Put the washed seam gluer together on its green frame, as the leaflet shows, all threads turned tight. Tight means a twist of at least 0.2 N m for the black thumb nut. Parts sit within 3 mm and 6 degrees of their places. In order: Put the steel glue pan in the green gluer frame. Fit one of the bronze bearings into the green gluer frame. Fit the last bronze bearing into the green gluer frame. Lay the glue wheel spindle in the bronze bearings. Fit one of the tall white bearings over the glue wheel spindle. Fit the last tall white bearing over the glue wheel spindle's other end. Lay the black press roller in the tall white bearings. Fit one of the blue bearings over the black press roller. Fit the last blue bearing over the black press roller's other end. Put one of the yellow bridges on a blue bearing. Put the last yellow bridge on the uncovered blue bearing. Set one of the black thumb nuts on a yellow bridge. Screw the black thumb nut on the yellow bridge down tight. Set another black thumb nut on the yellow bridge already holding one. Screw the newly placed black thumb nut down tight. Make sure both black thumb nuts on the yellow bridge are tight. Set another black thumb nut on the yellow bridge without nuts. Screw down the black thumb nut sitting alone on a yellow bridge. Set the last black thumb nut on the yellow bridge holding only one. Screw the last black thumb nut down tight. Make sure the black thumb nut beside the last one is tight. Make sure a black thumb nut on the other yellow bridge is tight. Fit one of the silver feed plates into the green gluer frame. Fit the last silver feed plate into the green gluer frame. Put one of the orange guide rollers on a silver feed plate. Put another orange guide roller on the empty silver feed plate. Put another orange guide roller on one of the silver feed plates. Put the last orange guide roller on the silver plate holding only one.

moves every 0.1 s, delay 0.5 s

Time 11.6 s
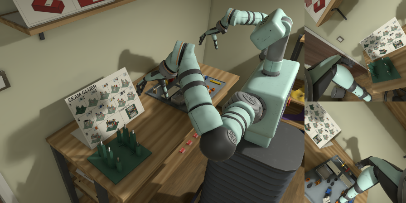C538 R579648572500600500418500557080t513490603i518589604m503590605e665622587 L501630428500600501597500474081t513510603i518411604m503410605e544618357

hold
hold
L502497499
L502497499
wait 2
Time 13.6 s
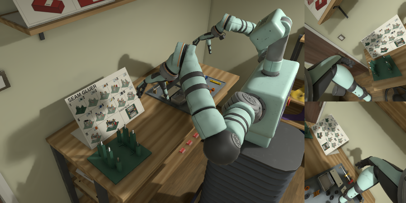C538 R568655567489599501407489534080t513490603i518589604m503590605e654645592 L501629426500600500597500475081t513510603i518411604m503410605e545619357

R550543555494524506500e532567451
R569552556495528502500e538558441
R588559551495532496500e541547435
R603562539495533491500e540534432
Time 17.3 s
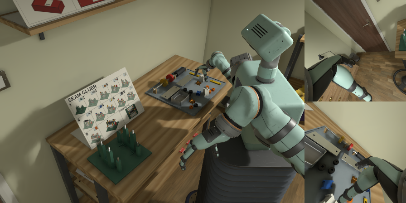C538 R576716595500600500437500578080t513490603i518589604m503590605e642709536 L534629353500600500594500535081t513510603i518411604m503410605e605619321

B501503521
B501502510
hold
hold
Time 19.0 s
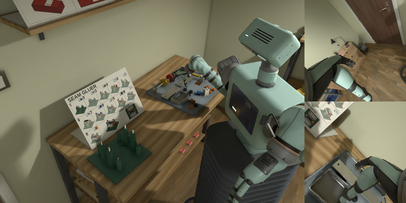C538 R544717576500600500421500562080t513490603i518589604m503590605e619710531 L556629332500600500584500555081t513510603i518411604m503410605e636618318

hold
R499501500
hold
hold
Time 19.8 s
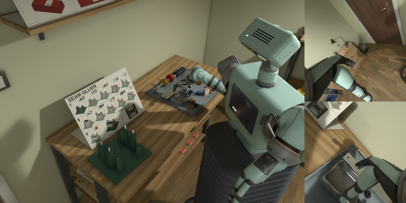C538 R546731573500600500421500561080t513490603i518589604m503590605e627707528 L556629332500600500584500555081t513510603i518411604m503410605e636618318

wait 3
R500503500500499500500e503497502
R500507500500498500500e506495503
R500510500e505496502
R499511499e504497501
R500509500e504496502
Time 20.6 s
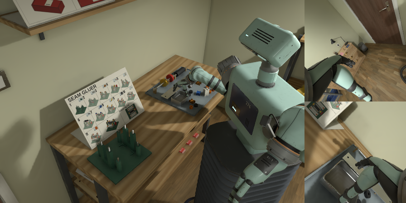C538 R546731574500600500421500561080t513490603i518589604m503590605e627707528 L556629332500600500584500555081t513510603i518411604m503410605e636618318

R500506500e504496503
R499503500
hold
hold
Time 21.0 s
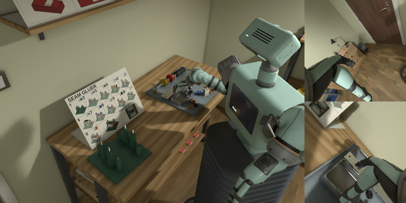C538 R546735573500600500420500560080t513490603i518589604m503590605e629705529 L556629332500600500584500555081t513510603i518411604m503410605e636618318

Rt500502501i500498501m500497500
Rt500505501i500495501m500495500
Rt500504501m500495500
Rt500506500i500495500m500495500
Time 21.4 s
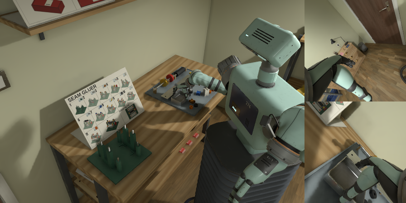C538 R546737573500600500420500560080t513490603i518589604m503590605e630704530 L556629332500600500584500555081t513510603i518411604m503410605e636618318

Rt500501500i500500501m500495500
Rt500502500i500499500m500499500
Rt500509502i500494501m500498500
Rt500516503i500490502m500497501
Rt500520503i500488502m500494501
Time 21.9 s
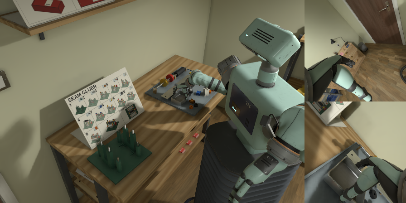C538 R546738573500600500420500560078t513494604i518584605m503584605e630704530 L556629332500600500584500555081t513510603i518411604m503410605e636618318

Rt500519502m500494500
Rm500493500
hold
hold
R500491500
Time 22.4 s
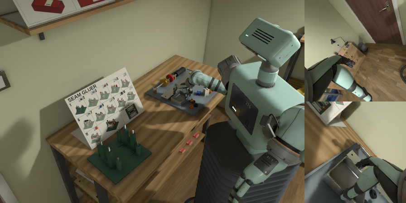C538 R546737573500600500420500560076t513496605i518584605m503584606e630704530 L556629332500600500584500555081t513510603i518411604m503410605e636618318

R500482500
R496472497
R490466493
R477468485
R464474477
R458478473
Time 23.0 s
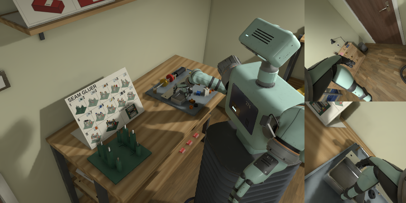C538 R546734573500600500420500560075t513496605i518584605m503584605e631703531 L556629332500600500584500555081t513510603i518411604m503410605e636618318

R456480472500501500500e449512514
R456480472
R457480472
R458481472499500500500
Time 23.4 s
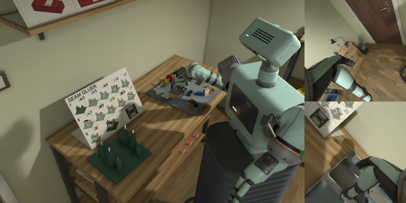C538 R536721567500600500420500560075t513496605i518584605m503584605e622703540 L556629332500600500584500555081t513510603i518411604m503410605e636618318

R458480471499501500500
R458480471
R458480472
R459480472500500501500t502517502i499487502
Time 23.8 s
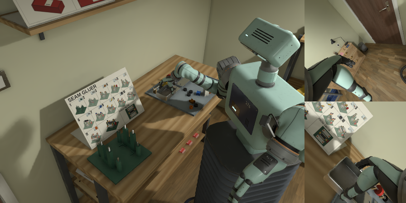C538 R517713554500600501421500561075t513496605i518584605m503584605e598708545 L555629332500600500584500555081t513510603i518411604m503410605e636618318

R459480471500501501500
R460480470
R462481468
R464482464
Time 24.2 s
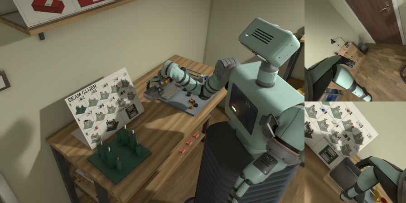C538 R497705541501600500421501562075t513496605i518584605m503584605e571708542 L555629332500600500584500555081t513510603i518411604m503410605e636618318

R466483462499501501500t499518501
R470485459
R474486456
R478489453500501501500e477484470
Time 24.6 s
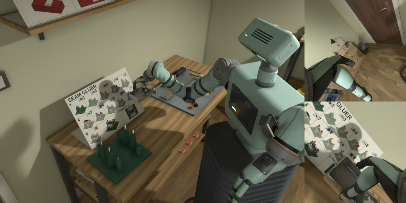C538 R479697528501600500422500563075t514495605i518583605m503583605e548704529 L555629332500600500584500555081t513510603i518411604m503410605e636618318

R482491451e481485469
R488493449e486489462
R494496447e493492455
R497497447499501500500e497492455
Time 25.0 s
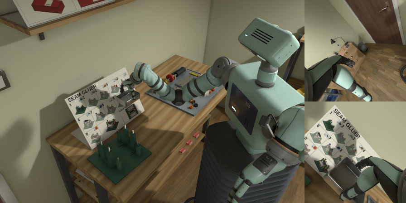C538 R466691512500600500423500564075t513495604i518583605m503583605e536699518 L555629332500600500584500555081t513510603i518411604m503410605e636618318

R499498447e497490462
R500500450e498490469
R500501454500500501500e498489475
R500504463e499490482
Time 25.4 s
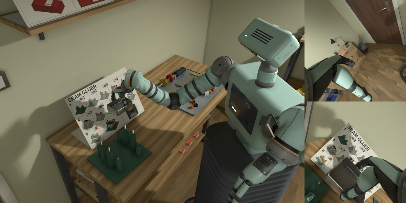C538 R458688486500600500424500564075t513495604i518583605m503583605e527692497 L555629332500600500584500555081t513510603i518411604m503410605e636619318

R500508473e499493489
R501510484499500500500e499497498
R501510494e498500504
R501505499e498501504
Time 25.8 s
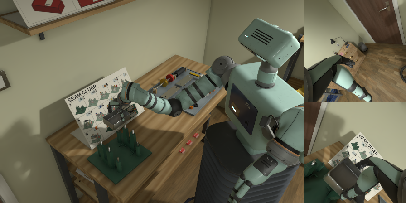C538 R458688466500600500424500565075t513495604i518583605m503583605e526689484 L555629332500600500584500555081t513510603i518411604m503410605e636619318

hold
hold
hold
hold
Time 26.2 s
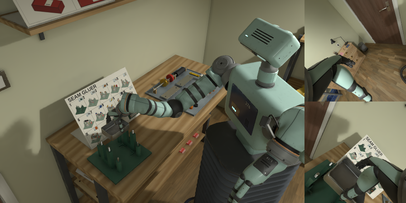C538 R457693454500600500425500566075t513495604i518583605m503583605e526686480 L555629332500600500584500555081t513510603i518411604m503410605e636618318

hold
hold
R502498502
hold
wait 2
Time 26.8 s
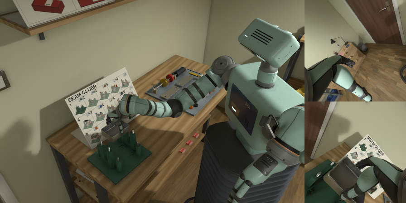C538 R457694454500600500424500566075t513495604i518583605m503583605e526686480 L555629332500600500584500555081t513510603i518411604m503410605e636619318

R502504504500499500500
R503511506500498500500
R502518505
R501524503500499500500
R501532502
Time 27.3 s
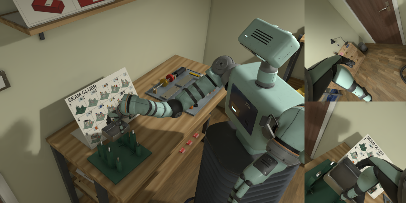C538 R458694454500600500424500566075t513495604i518583605m503583605e526687480 L555629332500600500584500555081t513510603i518411604m503410605e636619318

R501538501e503508516
R501540501e502506516
R501539502
R501535502
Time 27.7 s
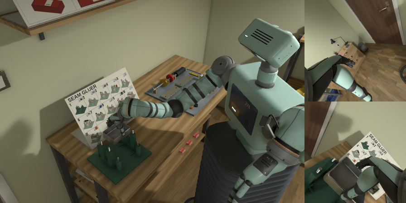C538 R458702456500600500423500564075t513495604i518583605m503583605e528691485 L555629332500600500584500555081t513510603i518411604m503410605e636619318

R501529501
R501520501
R501513501
R501506501
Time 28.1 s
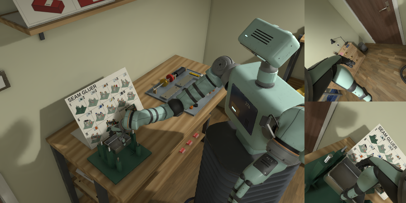C538 R458721456500600501423500564075t513495604i518583605m503583605e530694491 L555629332500600500584500555081t513510603i518411604m503410605e636619318

hold
hold
hold
hold
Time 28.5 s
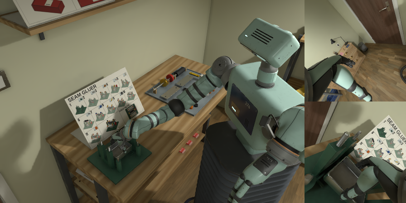C538 R458731456500600500423500564075t513495604i518583605m503583605e531696492 L555629332500600500584500555081t513510603i518411604m503410605e636619318

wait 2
R501499501
R501501501
R500503501
R500503501500501500500
R501502501
R501503501
R501503502
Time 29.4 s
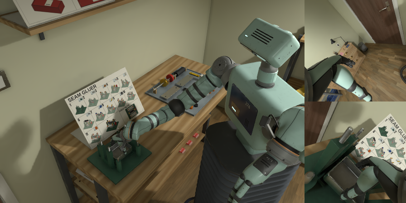C538 R458732456500600500423500564075t513495604i518583605m503583605e531696492 L555629332500600500584500555081t513510603i518411604m503410605e636619318

R501503501
R501502501
hold
hold
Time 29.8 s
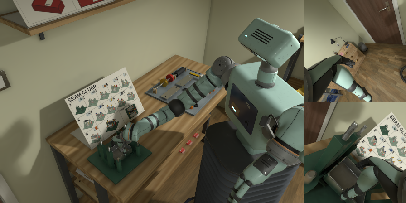C538 R458734456500600500423500564075t513495604i518583605m503583605e531696492 L555629332500600500584500555081t513510603i518411604m503410605e636619318

Rt500509501i500494501m500497500
Rt500499500i500499500m500499500
Ri500501500m500501500
Rt500499500i500502500m500502500
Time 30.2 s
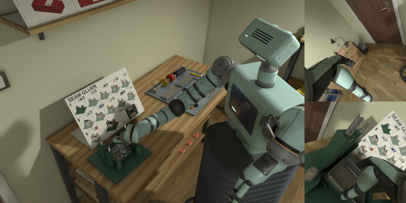C538 R458736456500600501423500564075t513495604i518583605m503583605e531696492 L555629332500600500584500555081t513510603i518411604m503410605e636619318

Rt500499500i500502500m500503500
Rt500498500i500502500m500503500
Rt500496499i500502499m500504500
Rt500497499
Rt500499500i500502499
Ri500503499
hold
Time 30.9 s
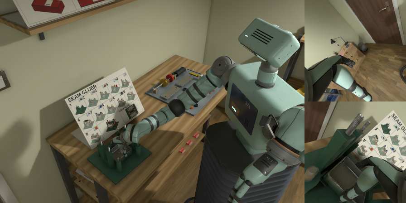C538 R458736456500600500423500564080t513492604i518587605m503586605e531696492 L555629332500600500584500555081t513510603i518411604m503410605e636619318

Ri500504499
Ri500502499
hold
Ri500499500
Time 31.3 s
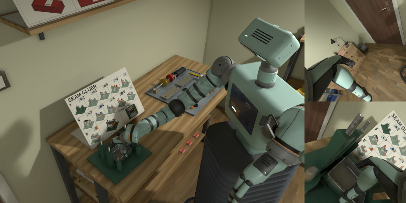C538 R458736456500600500423500564080t512489603i518587605m503589605e531696492 L555629332500600500584500555081t513510603i518411604m503410605e636619318

hold
hold
R501491501
R501482501t500502501i500494501m500497500e496497501
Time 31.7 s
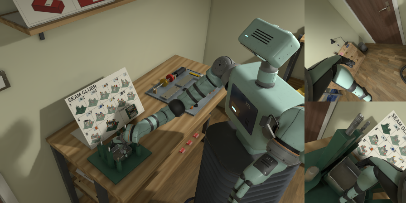C538 R458736456500600500423500564080t512490603i518590604m503589605e531696492 L555629332500600500584500555081t513510603i518411604m503410605e636619318

R501472501t500508501i500487501m500492500
R500463501t500512501i500485501m500488500
R501455501t500511501i500487501m500488500
R502450503500499500500t500509500i500488500m500488500
R504452513500497500500t500505499i500495500m500488500e497495499
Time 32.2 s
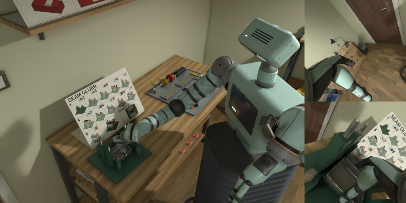C538 R458734456500600500423500564080t512490603i518588604m503589605e531696492 L555629332500600500584500555081t513510603i518411604m503410605e636619318

R507460526500494500500t500503498i500496500m500495500
R511475540500491500500t500508499i500498500m500495500
R514490549500489500500t500501500i500497500m500499500
R516498553501488500500t500507500i500493499m500495499e513514547
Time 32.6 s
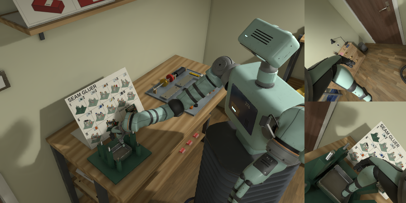C538 R458714456500600500423500564056t513503606i518569606m503574605e529694489 L555629332500600500584500555081t513510603i518411604m503410605e636619318

R517500553501487499500t500504500i500499500m500498500e515511552
R519501551500487499500t500505500i500499500e520508552
R522503549500487500500t501511498i500496499m500496499
R527504546500487500500t500501500i500502500m501500500
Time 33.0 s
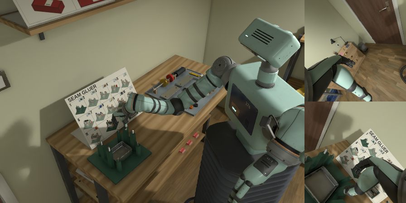C538 R462702472499600499415500553044t513509604i518565605m503567605e532698499 L555629332500600500584500555081t513510603i518411604m503410605e636618318

R531506544500487499500m500501500
R534507542500487499500
R536508539501486499500
R538510536500487500500
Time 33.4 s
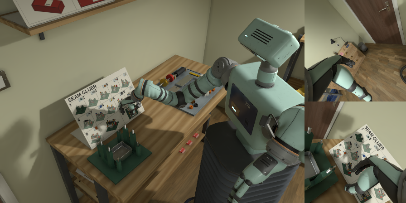C538 R469703491500600499407500538037t513513604i518562605m503565605e538701517 L555629332500600500584500555081t513510603i518411604m503410605e636619318

R539511534500487500500
R541511532500487499500
R542512530500488499500e558499512
R543512529500488500500e559499504
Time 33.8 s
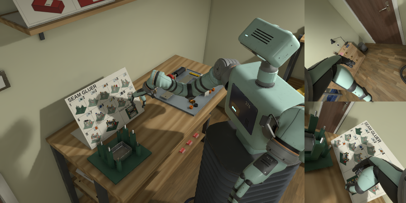C538 R485706512500600500401500515037t513514604i518564605m503565605e560703543 L555629332500600500584500555081t513510603i518411604m503410605e636618318

R543512529501487500500e558496500
R543512528501487499500e555493496
R543513528500488499500e552491493
R543513528500488499500e549490491
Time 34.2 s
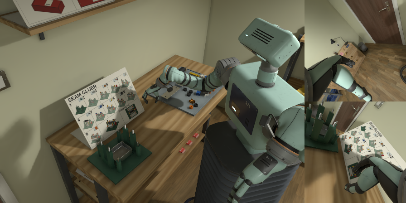C538 R501711525500600499400500497038t513514604i518564605m503565605e580702552 L555629332500600500584500555081t513510603i518411604m503410605e636618318

R543512528501487500500e543488490
R543512528501487500500e538487489
R543513528500487499500e533487490
R542513528500487499500e527487491
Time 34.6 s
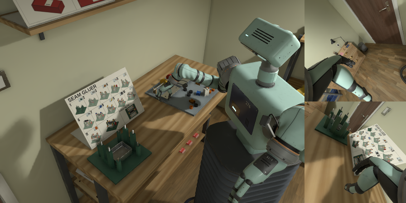C538 R522718539500600500403500476038t513514604i518564605m503565605e612700551 L556629332500600500584500555081t513510603i518411604m503410605e636618318

R541512528501488499500e523487493
R540511526501488499500e519487495
R536511523500489499500e514489497
R529511519500491499500e509493498
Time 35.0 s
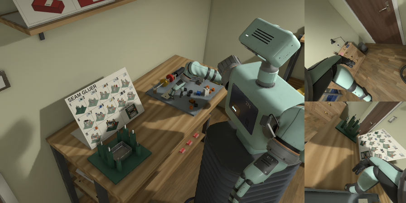C538 R542723552500600500410499457038t513514604i518564605m503565605e630695546 L556629332500600500584500555081t513510603i518411604m503410605e636619318

R522511515500493500500
R512511508
R504511503501499499500
R500507500501499499500
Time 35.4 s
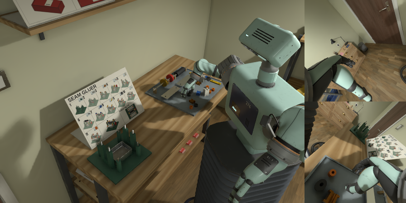C538 R560729564500600500419500442038t513514604i518564605m503565605e639689543 L556629332500600500584500555081t513510603i518411604m503410605e636618318

hold
R500499500
hold
hold
